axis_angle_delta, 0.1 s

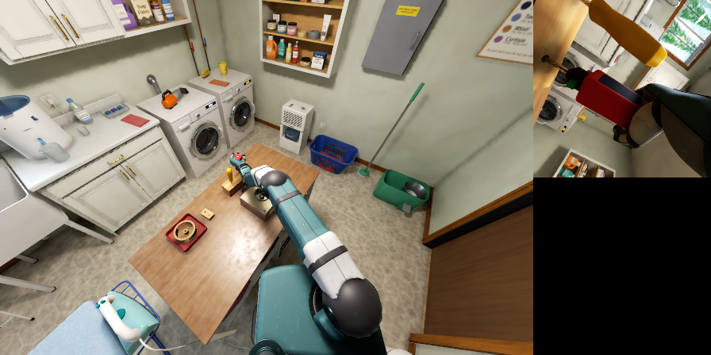R 790 384 210, 98 -12 -15, 14 99 10, 0, tips 13 35 119, 24 48 109, 5 41 98. Base. Camera 17 179 955, 63 4 -78, 6 -100 0

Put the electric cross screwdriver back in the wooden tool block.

position: 0.0 -0.1 3.6; rotation: 0.74 0.67 -0.07 0.4; gripper: 2.4; thumb: -0.1 -1.7 0.4; index: 0.4 2.1 1.0; middle: 0.1 2.5 1.6
base: 0.0 0.0 0.0
